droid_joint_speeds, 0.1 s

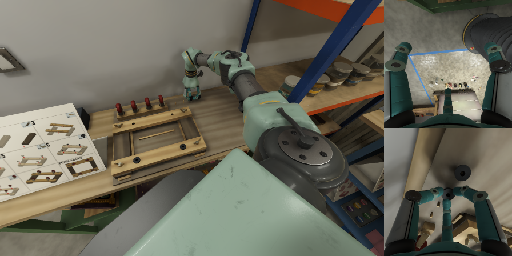R joints 81 46 -98 44 -109 89 -5, 581 -503 41, 0 0 -100, -91 41 0, 20, tips 0 -18 145, 16 10 146, -15 5 145. L joints -10 121 12 122 -90 88 -81, 347 395 281, 0 0 -100, 0 -100 0, 142, tips 0 82 147, 71 -41 147, -71 -41 147. Torso joints 434. Base. Head -42 52. Camera 81 -51 603, 45 -42 -79, -68 -74 0

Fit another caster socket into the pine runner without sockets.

[0.13, 0.04, -0.04, 0.11, -0.04, 0.11, 0.02, 0.96, 0.000, 0.000, 0.000, 0.000, 0.000, 0.000, 0.001, 0.013, 0.006, 0.00, 0.00, 0.00, 0.00, 0.00, 0.00, 0.00, 0.00, 0.000, 0.000, 0.000, 0.000, 0.000, 0.000, 0.000, 0.000, 0.000, 0.000, 0.000, 0.000, 0.00, 0.00, 0.00]
